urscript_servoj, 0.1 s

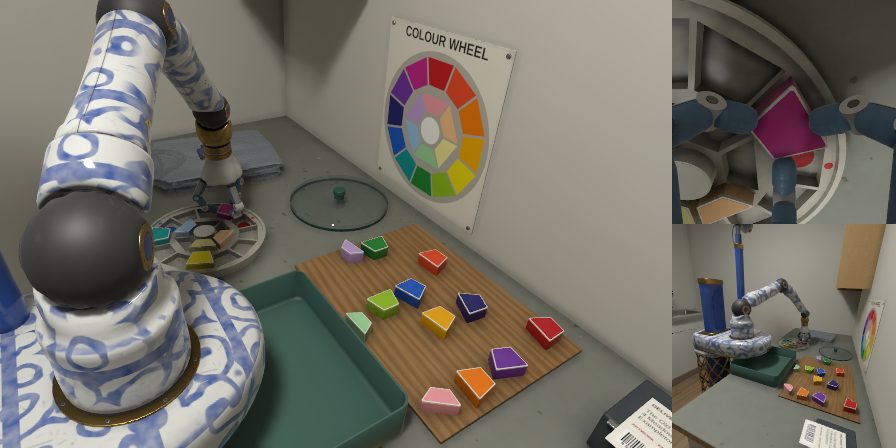R joints -66 58 -9 79 10 41 76, 345 485 30, 4 3 -100, 93 -38 2, 39, tips 0 -28 133, 22 14 133, -25 14 133. Torso joints 583. Base. Camera 71 -413 614, 45 69 -56, 85 -53 3
servoj([-1.1461, 1.0121, -0.1568, 1.3840, 0.1743, 0.7163, 1.3224])
rq_move(185)
set_thumb([0.000, -0.028, 0.133])
set_index([0.022, 0.014, 0.133])
set_middle([-0.025, 0.014, 0.133])
set_torso([0.583])
set_base([0.000, 0.000, 0.0000])

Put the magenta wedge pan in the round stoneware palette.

servoj([-1.1475, 1.0065, -0.1573, 1.3896, 0.1740, 0.7162, 1.3231])
rq_move(187)
set_thumb([0.000, -0.029, 0.133])
set_index([0.023, 0.014, 0.133])
set_middle([-0.026, 0.014, 0.133])
set_base([0.000, 0.000, 0.0003])
